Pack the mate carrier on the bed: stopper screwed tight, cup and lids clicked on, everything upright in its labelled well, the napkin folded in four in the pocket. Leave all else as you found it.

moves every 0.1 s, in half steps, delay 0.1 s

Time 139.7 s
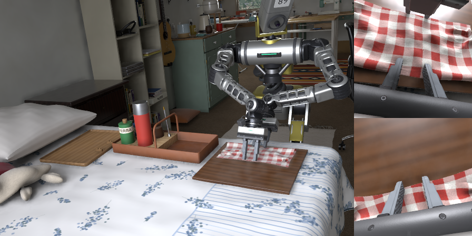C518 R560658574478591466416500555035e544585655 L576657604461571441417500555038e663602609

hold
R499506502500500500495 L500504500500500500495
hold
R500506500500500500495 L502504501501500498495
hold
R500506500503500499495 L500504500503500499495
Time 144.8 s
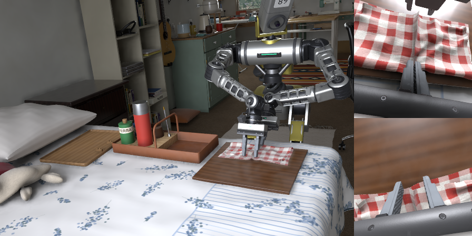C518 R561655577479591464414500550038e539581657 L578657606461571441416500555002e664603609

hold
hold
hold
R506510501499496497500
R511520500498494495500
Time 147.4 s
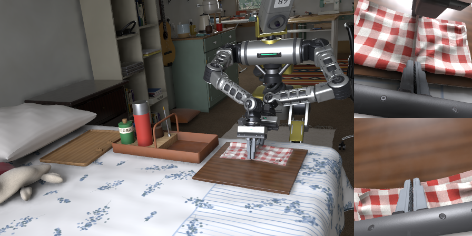C518 R562658577483591462411503546004e539584657 L578657606461571441416500555002e664603609

hold
hold
R497502503 L500498500
R497488503e496486500 L500482500
R497470501500500500505e495472498 L500464500
R501460498e494472499 L500460500
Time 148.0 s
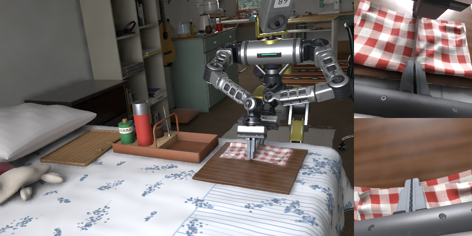C518 R562656577483591462411502546002e538581657 L578654606461571441417500555002e664601608

R500464500e494482499 L500466500
R500478500 L500480500
hold
hold
hold
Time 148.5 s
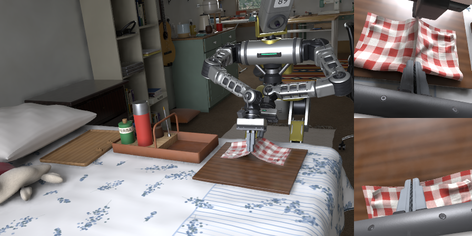C518 R562650577483591462411503546003e537578657 L578648606461571441416500555002e664598607

L500500500
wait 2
R500474500500502500490 L500476500500498500490
R500448500502502501500 L500450500500496500500
R499430502501504503500 L498432499500494500500
R499426502 L498426499501492498500
R500420500502500501500 L497422501500492500500
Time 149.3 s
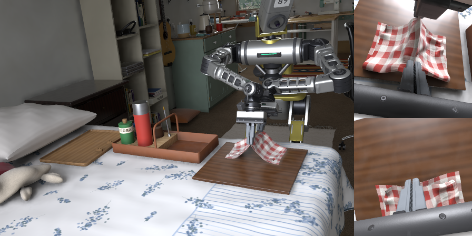C518 R562638577481591463412502548002e536571658 L578637606463571440415500552002e662592606

R500420500504498502500e504454502 L495422502500490500500
R499422502501494503500 L491424505500488500500e464458497
R498424504499490502500 L486426507500488500500
R497436501500490500500 L486438507498488499500
R497452501502492501500 L489456506500490500500
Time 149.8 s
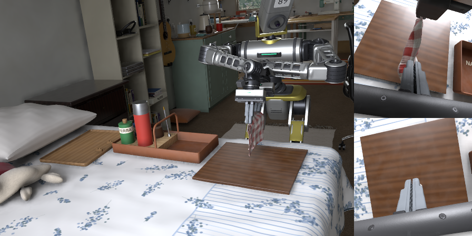C518 R562618577482591463410500544002e535561659 L576617607469571437410500544002e655584605

R500474500500494500500 L494476504
hold
R500502500500500500500
hold
hold
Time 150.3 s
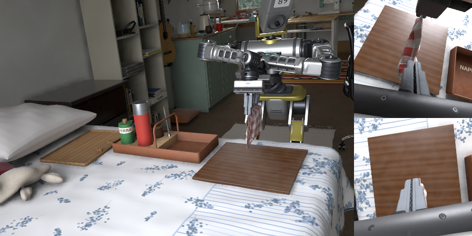C518 R561612577483591462408500540002e534558660 L574611608471571436408500540002e651581605

B500500491
B500500474
R496500500 L497500501 B500500457
B500500446
B500500442
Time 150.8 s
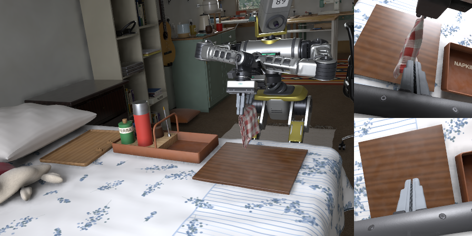C518 R551612582481591464412500547002e530558667 L567611612467571438412500547002e643581603

B500500446
L500500500 B500500457
B500500474
L501500498
R503500497 L503500497
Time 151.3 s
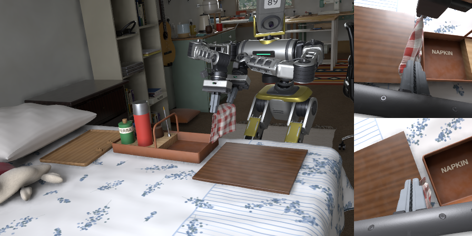C518 R529612597475591468421500562002e524558684 L550611623457571445421500562002e623581602

L503500499
hold
hold
L500500500
hold
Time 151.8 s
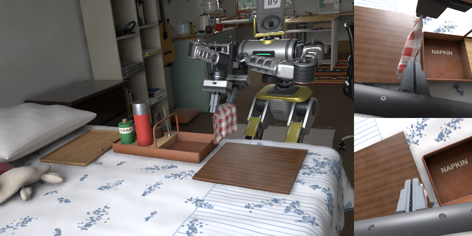C518 R530612597475591468421500561002e524558684 L550611623457571445421500562002e624581602

hold
hold
hold
hold
hold
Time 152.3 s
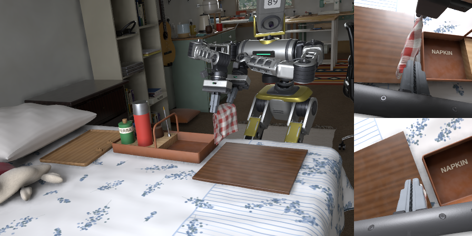C518 R530612597475591468421500561002e524558684 L550611623457571445421500562002e624581602

hold
hold
hold
hold
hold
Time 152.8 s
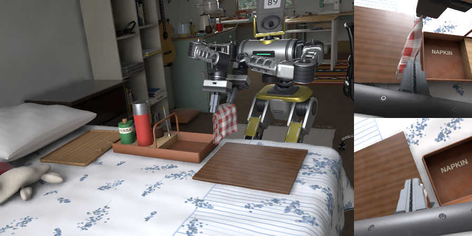C518 R530612597475591468421500562002e524558684 L550611623457571445421500562002e624581602

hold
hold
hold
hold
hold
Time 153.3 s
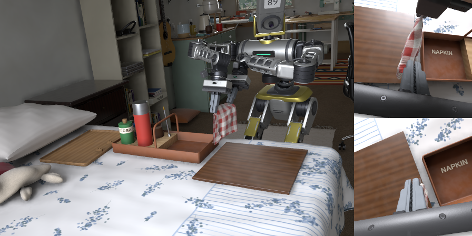C518 R530612597475591468421500562002e524558684 L550611623457571445421500562002e624581602

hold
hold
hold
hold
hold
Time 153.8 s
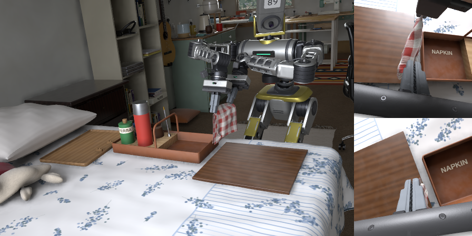C518 R530612597475591468421500561002e524558684 L550611623457571445421500562002e624581602

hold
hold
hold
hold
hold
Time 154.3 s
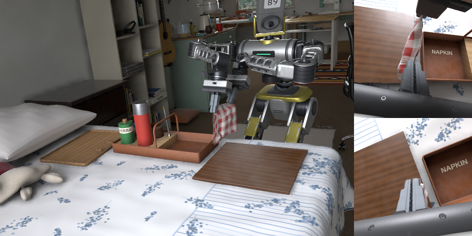C518 R530612597475591468421500561002e524558684 L550611623457571445421500562002e624581602

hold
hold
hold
R477500503504496506500 L477500503504498506500
R450500504510492513500 L451500507508498512500
R428500505512490518500 L429500512511498516500
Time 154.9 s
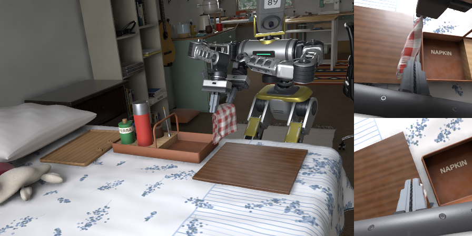C518 R528612597473591469420497560002e524558684 L548611623456571445421497561002e623581602

R421500506514488522500 L417500515511496520500
R416502513516488523500 L411500517512496523500
R417506515514490522500 L410502519512498523500
R420508521513492521500 L415506523513498521500
R426510524511494520500e488500512 L421508526511498520500
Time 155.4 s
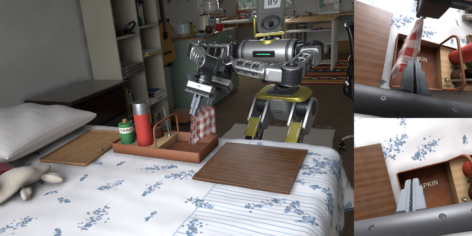C518 R506612600459588477417474550002e523560684 L526612627445568451421477557002e612584610

R431514528510498517500e487500514 L427510531509500519500
R435516532509500515500e484504517 L433516533510500517500
R436518535509500515500e482504520 L434518536510500517500
R439518534509498515500 L435518539509500515500
R447520531508500512500 L437518538509500515500
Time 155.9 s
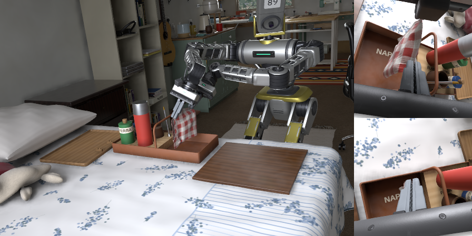C518 R487616608445582484422457544002e519561688 L506615635435562456426459553002e602589621

R458524525506500511500 L441520535508500517500
R474530515506500511500 L461526524507502514500
R491534505505500509500 L484534511506502511500
R510538493504500506500 L505542498505500509500
R524538486502500505500 L517542490504500506500
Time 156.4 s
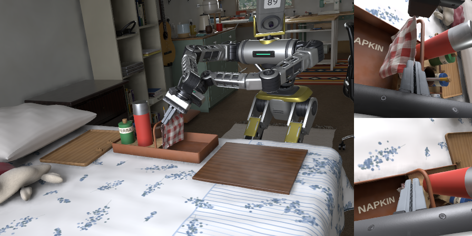C518 R477625613437577489427446541002e518566688 L493623642427556461432446550002e598595629

R538534480 L533538480
R544530476 L545532474
R547530473 L550528472
R547530473499500497500 L550530472501500498500
R547532473498500495500 L547532473501502494500
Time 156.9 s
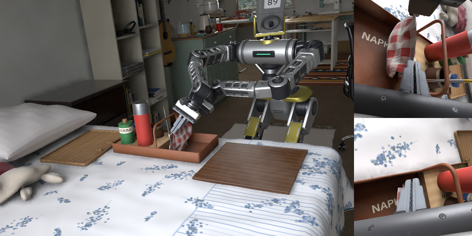C518 R489634607436576489428444541002e525572681 L504633636426555461433444549002e608602620

R545532474495500491500 L545536474500504489500
R541536477494500489500 L542538475500504485500
R538540480492500488500e518516488 L541542477500506480500
R532542482492500488500 L535544481500506480500
R524542485492500488500 L526544485499504482500
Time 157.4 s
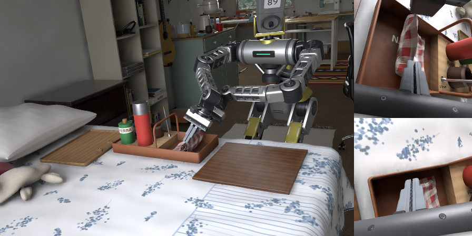C518 R499643601442580486423452543002e530577677 L515642630431563464429452551002e616603614

R517542490492498488500 L516544489498502484500
R509540495494498489500 L510542493495500487500
R503538497495500491500 L505538498494500489500
R503534497494500493500 L503534499495500491500
R501518498 L500520500
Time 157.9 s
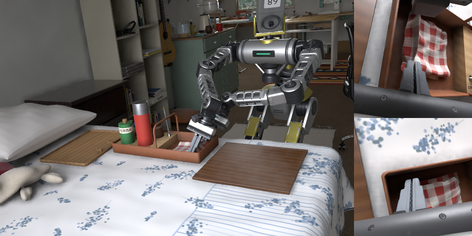C518 R504656598452585480418464545002e532585677 L520655627441572463424465554002e616605615

R497504501499500497500 L500506500
hold
hold
R503502497495500491500 L503500499496500489500
R506502496488500482500 L506500496489500480500
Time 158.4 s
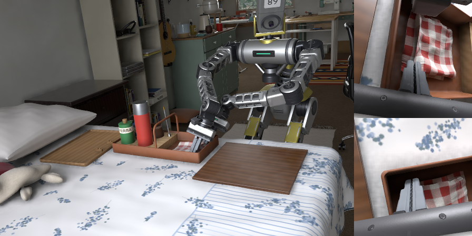C518 R504657598453586479418466546002e532585678 L520657627441572463423466554002e616605616

R506500496486500476500 L506500496486500476500
R509498495486500476500 L509500495486500476500
R509500495486500476500 L509498495486500476500
R507500494486500476500 L506498496486500476500
R507498494488500477500 L506500496488500477500
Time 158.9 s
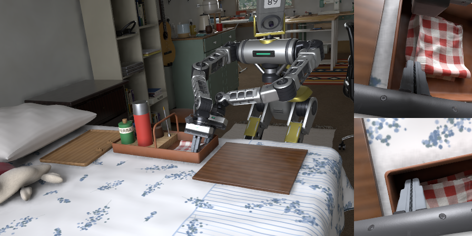C518 R506657597471591469413489549002e525585683 L522656626457578454419489557002e609601619

R506498496490500483500 L506500496490500483500
R503500499493500490500 L505500498493500490500
hold
hold
hold
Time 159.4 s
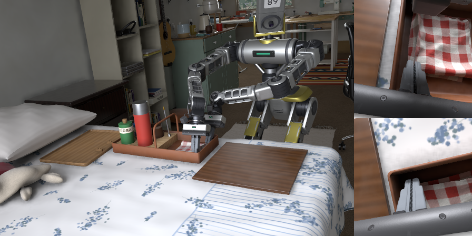C518 R507657596483591462413504549002e521587686 L523656626467579448418504558002e605599623

R500500500500500500510 L500500500500500500510
hold
L500500500
hold
R501484503 L501486503
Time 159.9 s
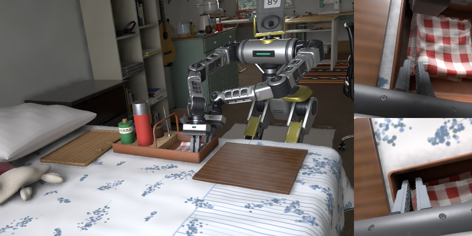C518 R507657596483591462413504549012e521587686 L523656626467579448418504557012e605599623

R504458506e483468510 L505460509
R503440508 L506442511
R505442509 L506444511
R504458506 L506460507
R501482503 L503484503
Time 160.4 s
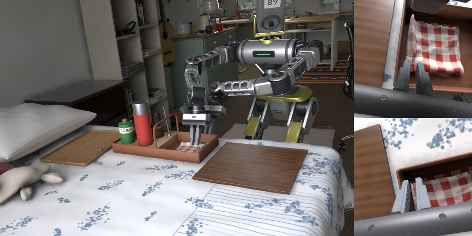C518 R508645598483591462413504549012e517579689 L524645628467579448418504558012e604595620

L500496500
hold
hold
R499474502500500500540 L502476501500500500540e498482495
R499446506500500500540 L507450503500498500540e498470490
R497422523501500503540 L526432511499494502540
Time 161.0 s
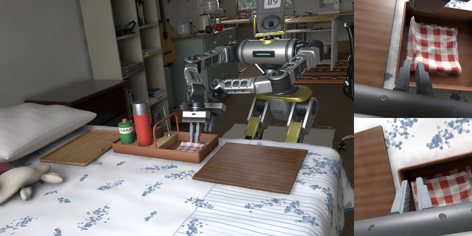C518 R508641598483591462413504549030e516577690 L525641628467579448418504558017e604592619

R492414538500500504528 L546426520498492504532
R490410548500500504500e470444548 L557422525499490506500
R491416549500500504500e476446549 L557428523499490506500e510462483
R494432539e482460540 L546446519498492504500e504452486
R494454528499500502500 L534462513499494502500e501458494
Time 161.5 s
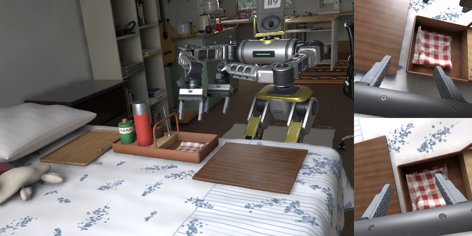C518 R506618608480590462413501549080e509563701 L537622634468577445414501552080e607583614

R498478514 L518482508499496502500e498474499
L505494502
R500500500
hold
hold
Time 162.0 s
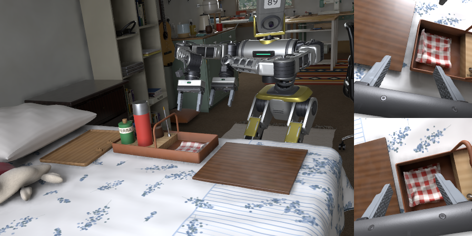C518 R505612612479590462413500549080e507560705 L541616635468576444413500549080e607577613

L500502500
hold
hold
hold
hold
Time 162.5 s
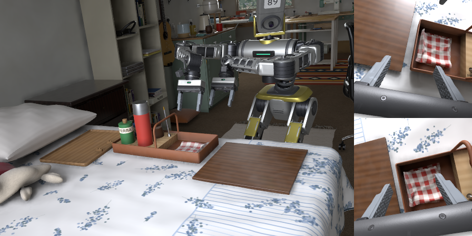C518 R505612612479590462413500549080e507560705 L541616635468576444413500549080e607577613

hold
hold
hold
hold
hold
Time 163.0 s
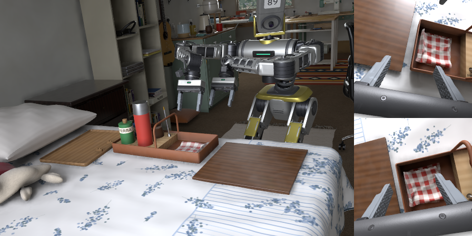C518 R505612612479590462413500549080e507560705 L541616635468576444413500549080e607577613

done
